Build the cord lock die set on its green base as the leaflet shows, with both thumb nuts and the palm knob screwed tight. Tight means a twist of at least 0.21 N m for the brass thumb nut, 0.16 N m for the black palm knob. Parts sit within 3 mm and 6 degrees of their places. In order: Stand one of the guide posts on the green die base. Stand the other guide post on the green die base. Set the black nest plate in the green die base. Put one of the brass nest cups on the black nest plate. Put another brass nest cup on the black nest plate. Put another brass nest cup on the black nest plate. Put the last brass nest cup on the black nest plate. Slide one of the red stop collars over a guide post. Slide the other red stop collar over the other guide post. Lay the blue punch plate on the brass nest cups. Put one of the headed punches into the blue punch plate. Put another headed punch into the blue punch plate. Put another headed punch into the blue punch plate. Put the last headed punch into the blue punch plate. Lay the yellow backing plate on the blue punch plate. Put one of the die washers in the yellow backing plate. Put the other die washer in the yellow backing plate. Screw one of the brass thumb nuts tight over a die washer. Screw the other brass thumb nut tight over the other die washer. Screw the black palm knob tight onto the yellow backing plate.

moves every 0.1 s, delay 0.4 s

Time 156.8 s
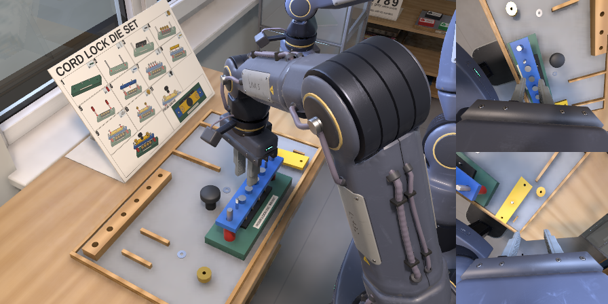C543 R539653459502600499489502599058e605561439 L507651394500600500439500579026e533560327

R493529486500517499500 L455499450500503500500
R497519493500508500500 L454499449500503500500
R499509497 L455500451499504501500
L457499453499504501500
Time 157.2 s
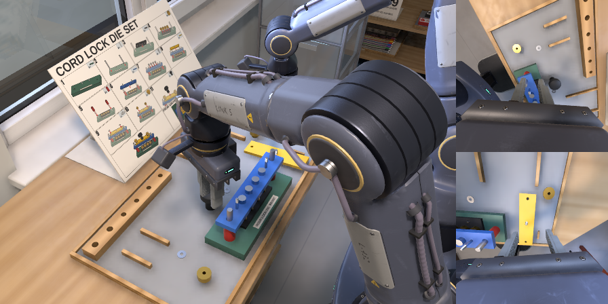C543 R531668446506600497542500591058e590564440 L489650374500600500443500582026e531560315

L463499458500503500500
R501499500 L474500471
L485500483500501501500
L495499494
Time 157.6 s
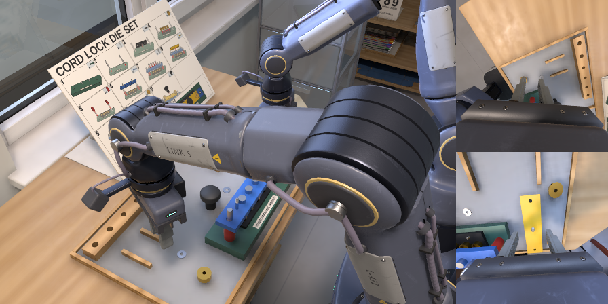C543 R530674444506600496548500588058e586565440 L469650353500600500447500585026e528561310

hold
hold
L501499500
hold
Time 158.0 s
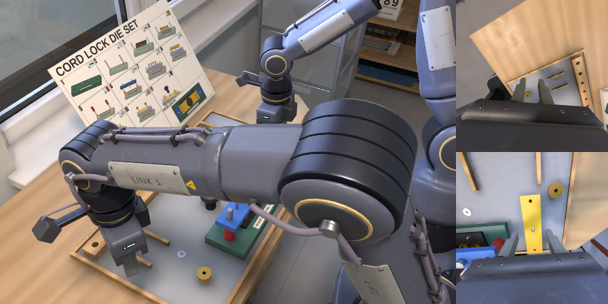C543 R530674444506600496548500588058e586565440 L461650344500600501449499586026e525563308

hold
R501500501
R502500501
hold
R501499500
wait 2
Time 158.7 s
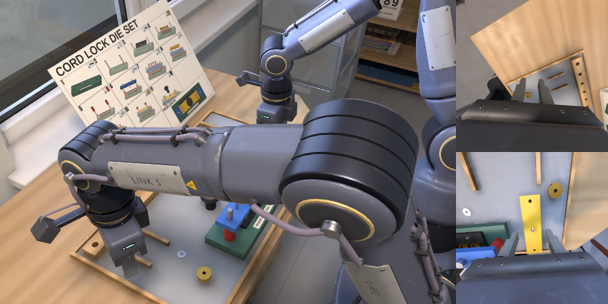C543 R530674445506600496548500588058e586565440 L461650344500600500449499586026e525562308

R501503500499500500500
R501507499499501499500
R502515499
R502520499
R502517499
R502510499
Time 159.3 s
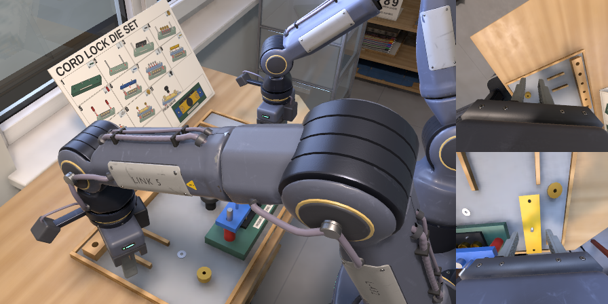C543 R530675445506600495548501588058e585566441 L461650344500600500449499586026e525562308

R502505500
hold
hold
R500499499500500500460
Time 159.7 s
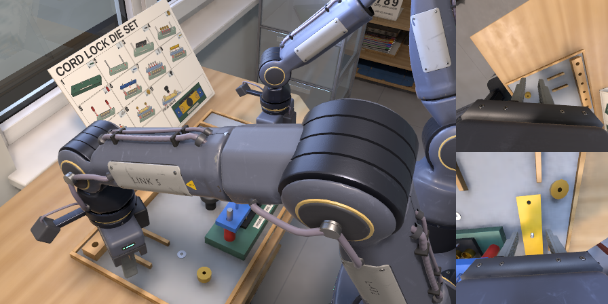C543 R530682444507600495549501587058e581568442 L461650344500600500449499586026e525562308

R500499499500500500460
R501499500500500500460
R501499500500500500460
R501499500500500500490
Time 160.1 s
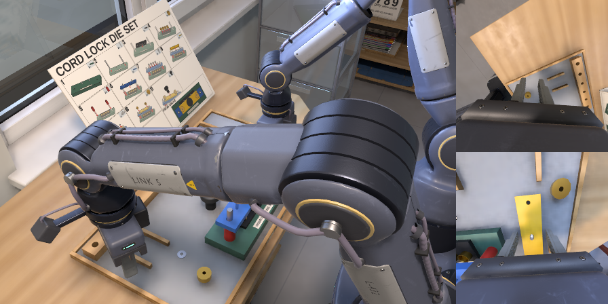C543 R530683444507600495549501587058e581568442 L461650344500600500449499586026e525562308

R501499500500500500490
R501499500500500500490
hold
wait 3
R500497500
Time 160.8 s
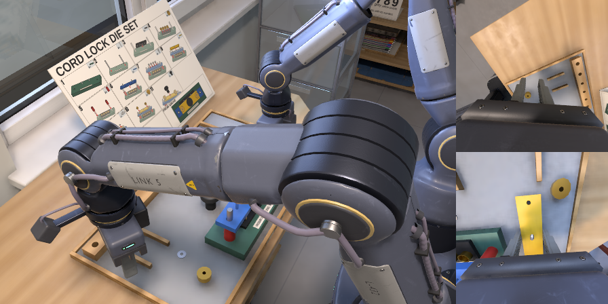C543 R531683444507600495549501587043e581568442 L461650344500600500449499586026e525562308

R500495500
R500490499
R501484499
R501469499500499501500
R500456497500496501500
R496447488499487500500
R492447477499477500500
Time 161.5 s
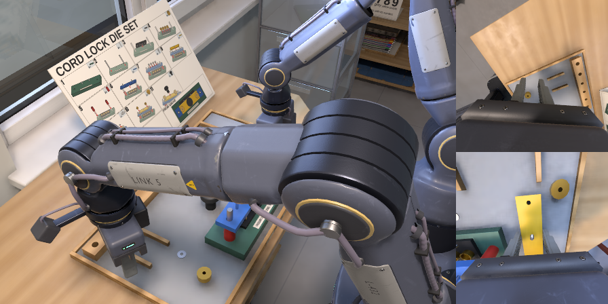C543 R530680444507600495549501587043e583567441 L461650344500600500449499586026e525562308

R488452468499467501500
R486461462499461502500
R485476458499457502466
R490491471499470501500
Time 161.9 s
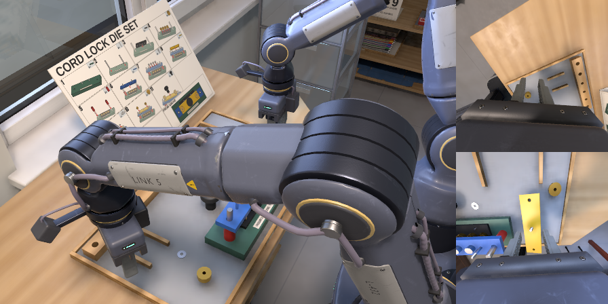C543 R529661441507600495537502593044e593562437 L461650344500600500449499586026e525562308

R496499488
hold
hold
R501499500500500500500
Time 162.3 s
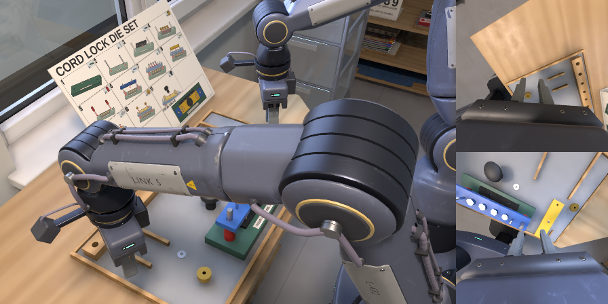C543 R523648425506600498482503598033e592561435 L461650344500600500449499586026e525562309

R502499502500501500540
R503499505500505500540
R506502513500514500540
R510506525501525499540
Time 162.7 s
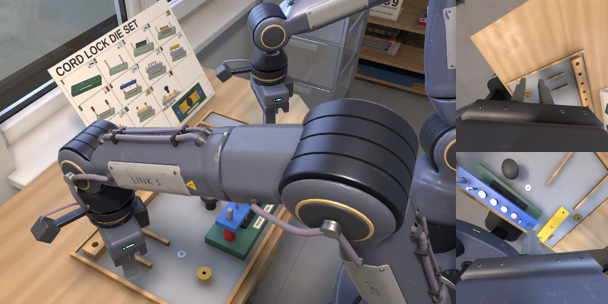C543 R523648424506600498478503598000e592561435 L461650344500600500449499586026e525562309

R514514533501534498540
R515524537501538498540
R513533533502534499529
R510540522501523499500
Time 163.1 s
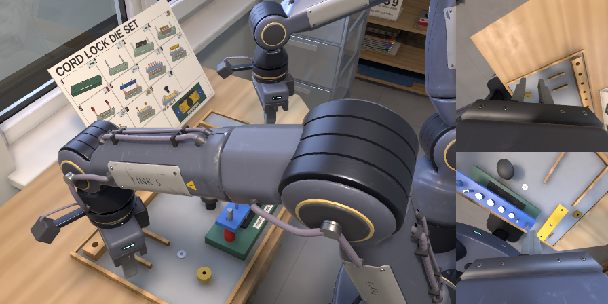C543 R524648428506600497492503600006e594561436 L461650344500600500449499586026e525562308

R506540512501513500500
R503535505
R501524501
R501513499
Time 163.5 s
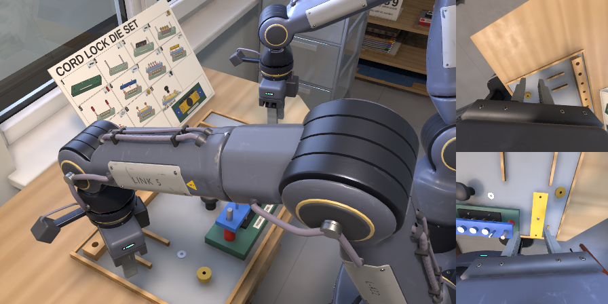C543 R529660442507600496540501591057e592563438 L461650344500600500449499586026e525562308

R501505499500500500500
hold
hold
R500503500
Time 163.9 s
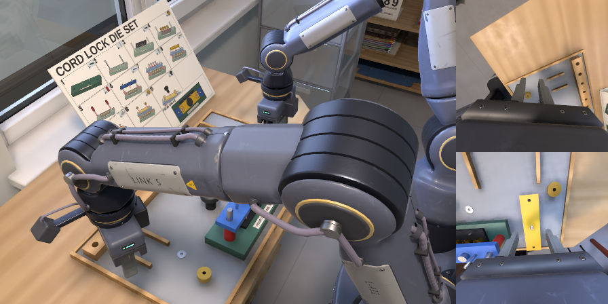C543 R530673444507600496547501588057e587565440 L461650344500600500449499586026e525562308

R500508500500500500500
R501516499
R502521498
R502519499
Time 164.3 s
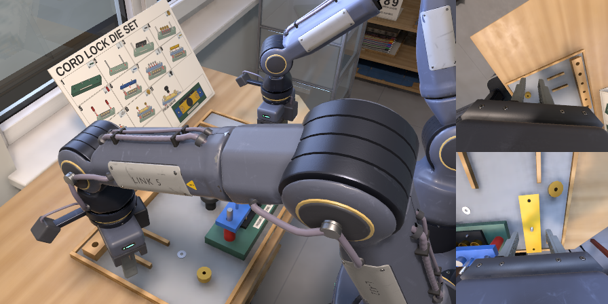C543 R530674444507600496547501588057e586565440 L461650344500600500449499586026e525562308

R502511500500500500500
R502505500
hold
hold
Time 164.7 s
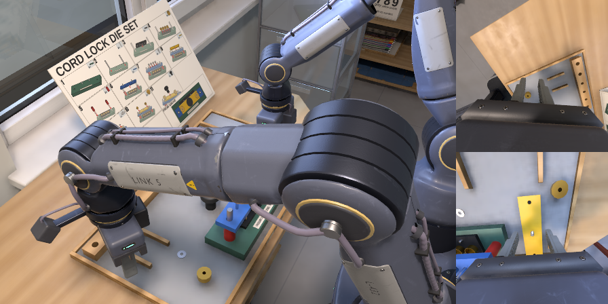C543 R530681444507600495547501588057e582568442 L461650344500600500449499586026e525562308

R500499500500500500460
R500499499500500500460
R501499499500500500460
hold
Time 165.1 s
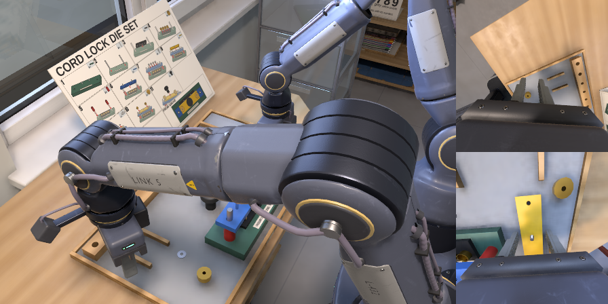C543 R531683444507600495547501588057e581568442 L461650344500600500449499586026e525562308

hold
R501499500500500500460
R501499500500500500490
R501500500500500500490
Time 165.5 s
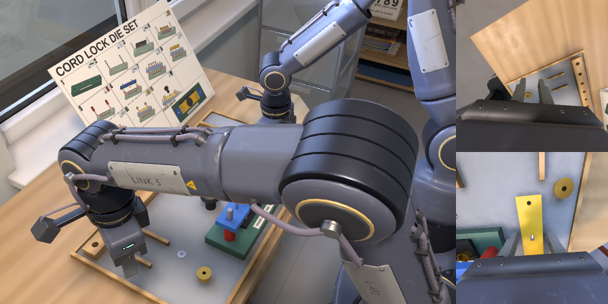C543 R531683444507600495547500588046e581568442 L461650344500600500449499586026e525562308

R501500500500500500490
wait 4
R500498500
R500495500
R500490500
R501483500
R501468499
R500455497500498500500
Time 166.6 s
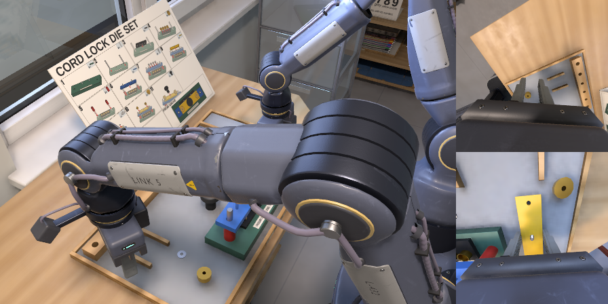C543 R531683444508600495548500588043e581568442 L461650344500600500449499586026e525562308

R496446489499489500500
R492446479499478501500
R488451469499468501500
R486461462499461501500
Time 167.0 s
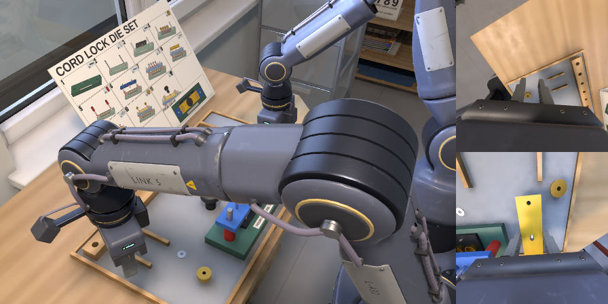C543 R530673444507600495547501588043e588564439 L461650344500600500449499586026e525562308

R485477460499458502500
R485490459498458503500
R485497459498459503500
R484499459499458503500
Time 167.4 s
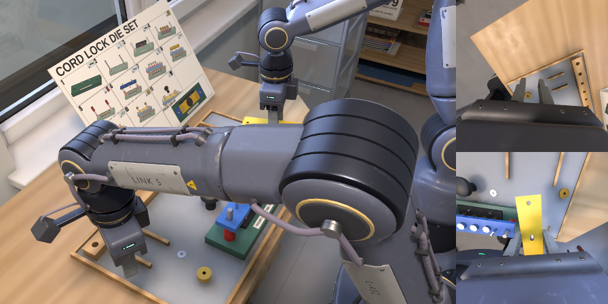C543 R526652434508600497513502599043e594561436 L461650344500600500449499586026e525562308

R484500460500458504500
R485500462499461504500
R489504471499470503500
R493509480500480502500
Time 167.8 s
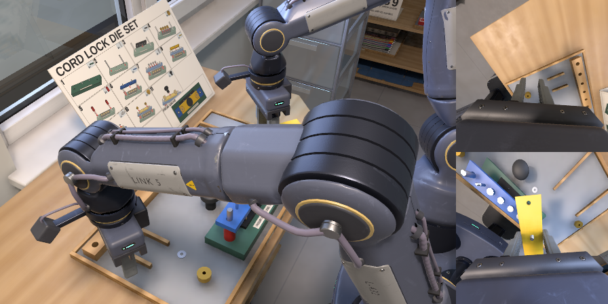C543 R520648416505600499452503588043e587562434 L461650344500600500449499586026e525562309

R497511490500490502500
R500509497
R501505500
hold
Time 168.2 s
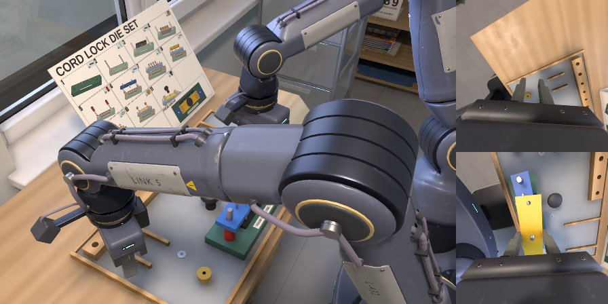C543 R514649402501600500415501553043e580564432 L461650344500600500449499586026e525562308

hold
hold
R502504501
R502508501
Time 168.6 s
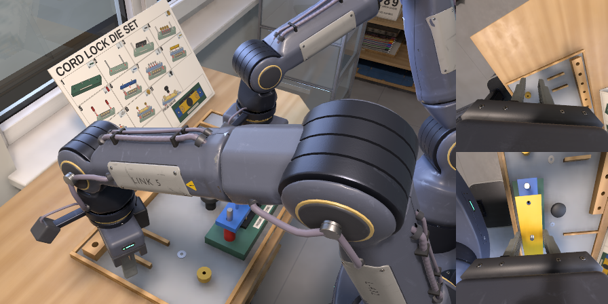C543 R513653401500600500413500549043e579565432 L461650344500600500449499586026e525562308

R502510501
R501509500
R501508500
R501506500
hold
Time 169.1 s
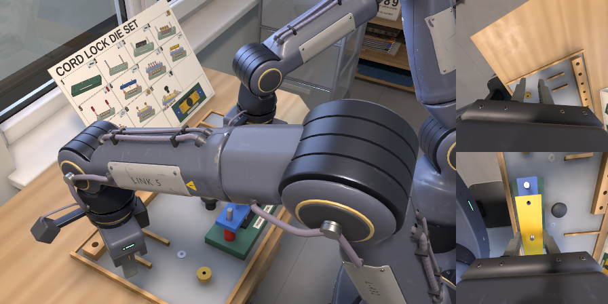C543 R513655401500600500413500549043e578565432 L461650344500600500449499586026e525562308

R501500500
hold
hold
R501501499
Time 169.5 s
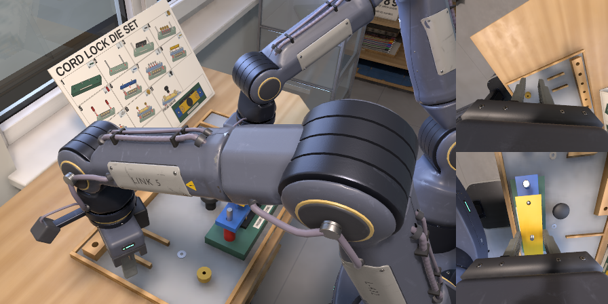C543 R513659401500600500413500549043e577566432 L461650344500600500449499586026e525562308

R501503499
R501504500
R501503500
R501502501
R501501501
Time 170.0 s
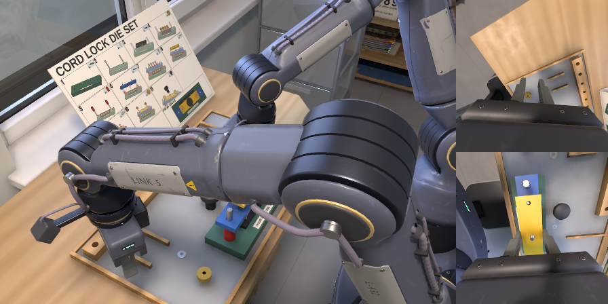C543 R513660401500600500413500549043e576566432 L461650344500600500449499586026e525562308

R502501502
hold
hold
R501501501
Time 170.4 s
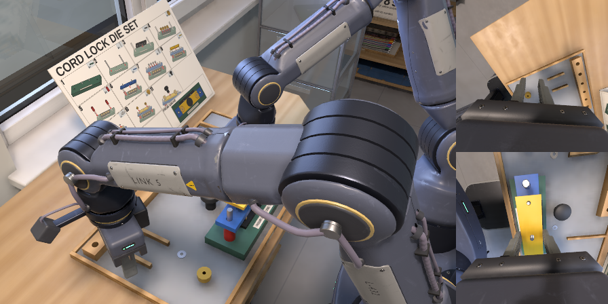C543 R513661401499600499413500549043e576566433 L461650344500600500449499586026e525562308

hold
hold
R500501500
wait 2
R501502501
hold
R502501502
R503501502
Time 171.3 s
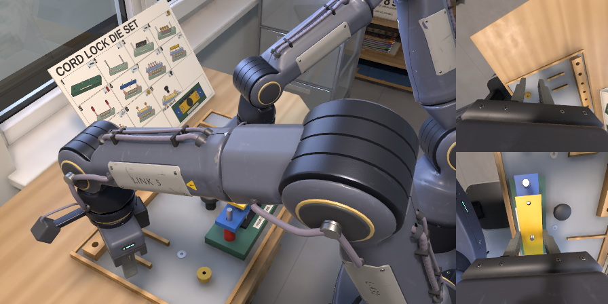C543 R513661401499600499413500549043e576566433 L461650344500600500449499586026e525562309

R503501501
hold
R502501500
R501501499
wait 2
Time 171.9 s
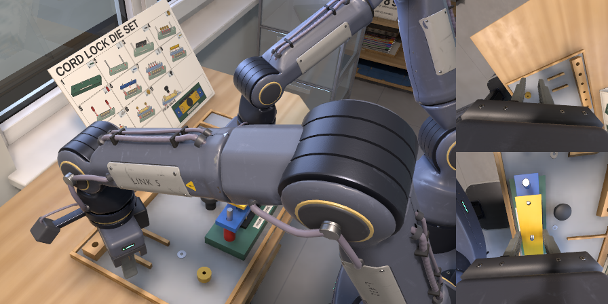C543 R513661401499600499413500549043e576566433 L461650344500600500449499586026e525562308

R501502501
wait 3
R500501500
R499501500
R499501501
R501502501
R502502502
hold
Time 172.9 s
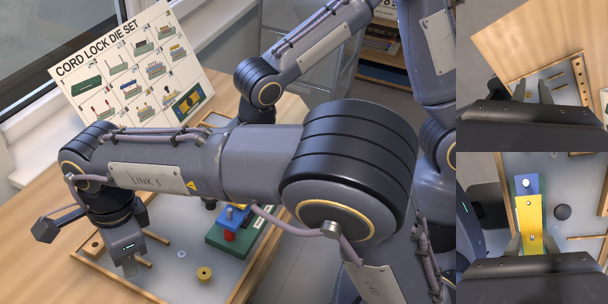C543 R513661401499600499413500549043e576566433 L461650344500600500449499586026e525562309

R503501501
R504501500
R504501500
R503501500
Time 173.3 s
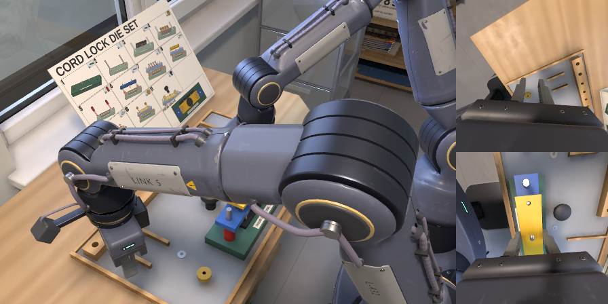C543 R513661401499600499413500549043e576566433 L461650344500600500449499586026e525562308

R502501499
R501501499
R500502500
R500502501
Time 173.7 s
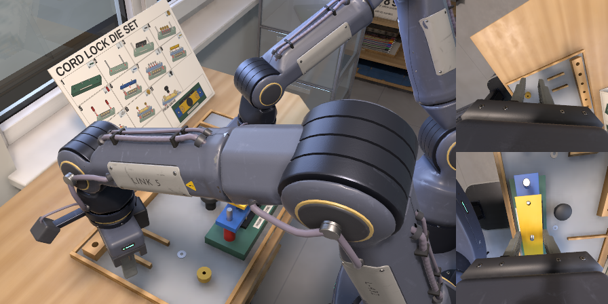C543 R514661401499600499413499549043e576566433 L461650344500600500449499586026e525562308

hold
hold
hold
hold
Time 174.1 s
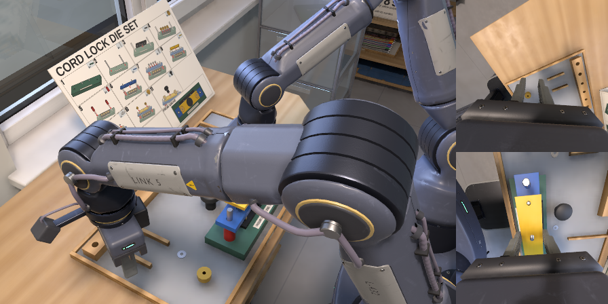C543 R513662401500600500413500549043e575566432 L461650344500600500449499586026e525563309

R501500500
R501501500
R501502500
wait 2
R501502500499500500514
R501502500499500500511
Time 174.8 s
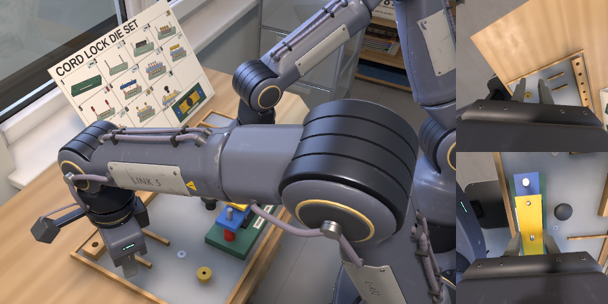C543 R513662401500600501413500549043e575566432 L461650344500600500449499586026e525562308

hold
hold
hold
R501499500
R501495500
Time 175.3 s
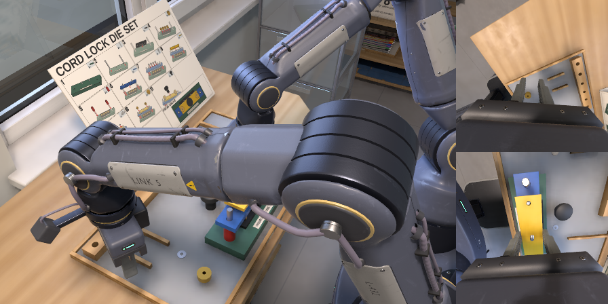C543 R513662401501600501413500549046e575567432 L461650344500600500449499586026e525563308

R501488500
R500480501500501501477
R500473502500504500500
R497477505500513500500
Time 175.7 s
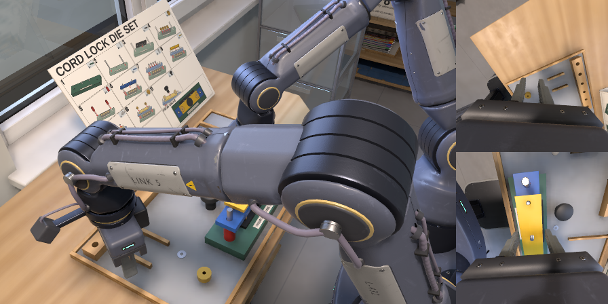C543 R513662401500600500413500549054e575566432 L461650344500600500449499586026e525562308

R492488511500526500500
R487497517500539500500
R484501521500547500500
R483505522500551500500
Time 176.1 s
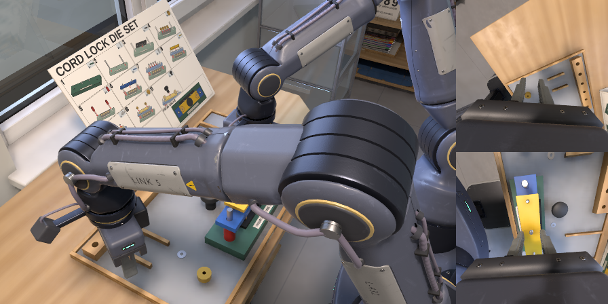C543 R513654402500600500415500553031e579564432 L461650344500600500449499586026e525562308

R483512522500552500500
R485524519500544500500
R488536515500536501500
R493541510500522501500
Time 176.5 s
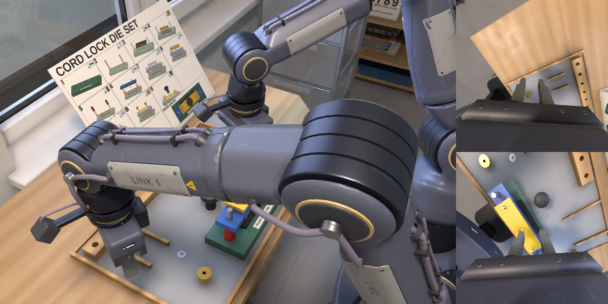C543 R507652409500600500460500592031e576565430 L461650344500600500449499586026e525562308

R498539504500510501500
R501531501500503500500
R501517500
R501508500
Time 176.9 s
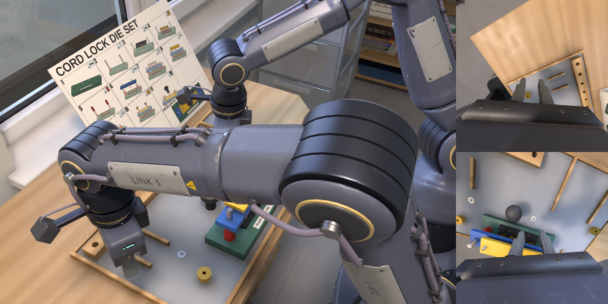C543 R500664416500600500518500598031e568569429 L461650344500600500449499586026e525562308

hold
hold
hold
R501502501
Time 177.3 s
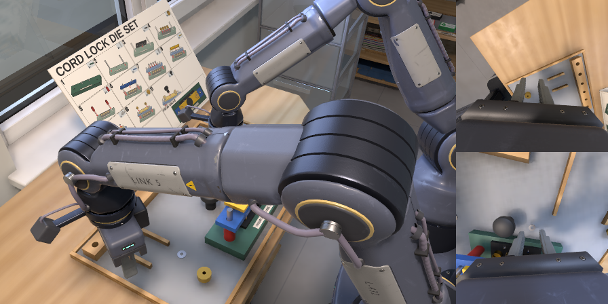C543 R500676417500600500523500597031e563572429 L461650344500600500449499586026e526562308

R502507501
R502515500
R501520500
R501517500
R501511500
